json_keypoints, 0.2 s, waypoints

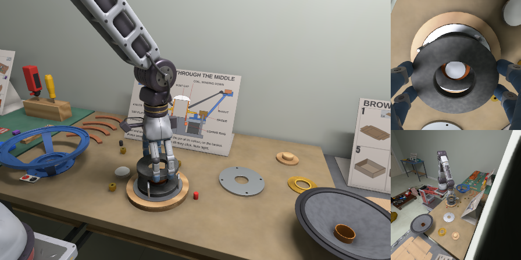R 640 -220 94, -1 0 -100, 79 61 0, 103, tips 19 -60 147, 18 58 147, -18 59 147, -18 -61 147. Base. Camera 108 -455 488, 87 21 -45, 26 -96 5
{"arm": {"points": [640.6, -219.8, 213.9, 591.2, -257.0, 94.1, 688.7, -182.5, 93.6], "thumb": [18.9, -60.3, 147.3], "index": [18.4, 58.3, 147.1], "middle": [-18.4, 58.5, 147.2], "ring": [-18.4, -61.1, 147.2]}, "base": [0.0, 0.0, 0.000]}

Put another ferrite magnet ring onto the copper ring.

{"arm": {"points": [640.9, -218.9, 213.9, 597.8, -251.7, 94.0, 683.3, -186.2, 93.7], "thumb": [18.2, -19.9, 144.9], "index": [19.4, -0.7, 136.1], "middle": [-17.4, -0.5, 136.2], "ring": [-17.4, -1.1, 138.2]}, "base": [0.0, 0.1, 0.000]}
